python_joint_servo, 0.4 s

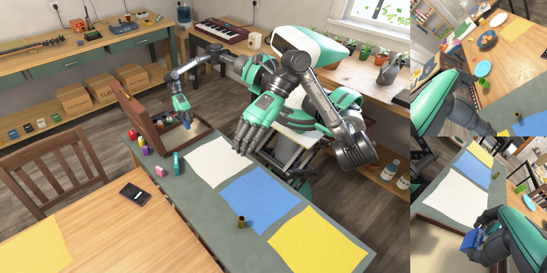R joints 65 92 -52 106 126 -76 -70, 414 -353 924, 0 0 -100, 17 99 0, 41, tips 15 18 124, 24 74 125, 6 74 125, -10 43 56, -22 42 51. L joints 115 33 -48 86 67 -115 40, 534 173 1244, 0 -1 -100, -100 0 0, 96, tips 15 12 123, 21 -106 124, 4 -106 125, -13 -107 122, -28 -104 102. Torso joints 193. Base. Camera 930 495 1717, -43 -59 -68, -78 62 -4
right.servo_j([1.128, 1.602, -0.914, 1.855, 2.193, -1.331, -1.215])
right.gripper.move(0.041)
right.move_thumb(0.015, 0.018, 0.124)
right.move_index(0.024, 0.074, 0.125)
right.move_middle(0.006, 0.074, 0.125)
right.move_ring(-0.010, 0.043, 0.056)
right.move_little(-0.022, 0.042, 0.051)
left.servo_j([2.002, 0.582, -0.842, 1.499, 1.164, -2.005, 0.702])
left.gripper.move(0.096)
left.move_thumb(0.015, 0.012, 0.123)
left.move_index(0.021, -0.106, 0.124)
left.move_middle(0.004, -0.106, 0.125)
left.move_ring(-0.013, -0.107, 0.122)
left.move_little(-0.028, -0.104, 0.102)
torso.move(0.193)
base.move(0.000, 0.000, 0.000)

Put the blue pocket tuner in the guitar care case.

right.servo_j([1.095, 1.675, -0.931, 1.646, 2.276, -1.512, -1.537])
right.gripper.move(0.026)
right.move_thumb(0.015, 0.032, 0.122)
right.move_index(0.023, 0.067, 0.124)
right.move_middle(0.006, 0.067, 0.123)
right.move_little(-0.021, 0.041, 0.051)
